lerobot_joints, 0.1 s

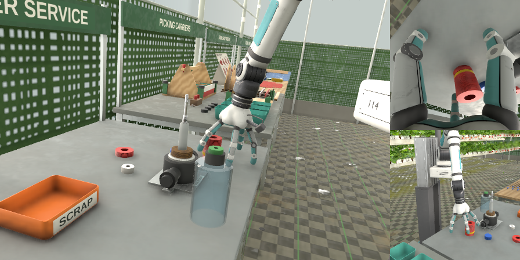R joints 64 47 108 20 19 -58, 317 -459 38, 15 -6 -99, 90 -40 17, 158, tips 0 -88 147, 85 -28 147, 51 71 147, -52 71 147, -85 -27 147. Torso joints 716. Base. Camera 545 454 353, -13 -96 -27, -99 11 9
{"j1.pos": 63.7, "j2.pos": 46.9, "j3.pos": 107.8, "j4.pos": 19.5, "j5.pos": 19.0, "j6.pos": -57.7, "grip.pos": 100, "thumb_x.pos": 0.0, "thumb_y.pos": -87.5, "thumb_z.pos": 147.0, "index_x.pos": 84.8, "index_y.pos": -27.5, "index_z.pos": 147.2, "middle_x.pos": 51.3, "middle_y.pos": 71.1, "middle_z.pos": 146.9, "ring_x.pos": -51.5, "ring_y.pos": 70.7, "ring_z.pos": 146.8, "little_x.pos": -84.5, "little_y.pos": -27.2, "little_z.pos": 147.2, "t1.pos": 715.9, "forward.pos": 0.0, "left.pos": 0.0, "turn_left.pos": 0.0}

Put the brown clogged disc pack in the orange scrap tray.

{"j1.pos": 63.6, "j2.pos": 43.2, "j3.pos": 109.5, "j4.pos": 17.9, "j5.pos": 20.5, "j6.pos": -56.4, "grip.pos": 89, "thumb_x.pos": 0.0, "thumb_y.pos": -76.5, "thumb_z.pos": 147.0, "index_x.pos": 74.8, "index_y.pos": -24.5, "index_z.pos": 147.2, "middle_x.pos": 46.3, "middle_y.pos": 63.2, "middle_z.pos": 146.9, "ring_x.pos": -45.5, "ring_y.pos": 62.7, "ring_z.pos": 146.8, "little_x.pos": -74.5, "little_y.pos": -24.2, "little_z.pos": 147.2, "t1.pos": 716.0, "forward.pos": -0.1, "left.pos": 0.0, "turn_left.pos": 0.0}
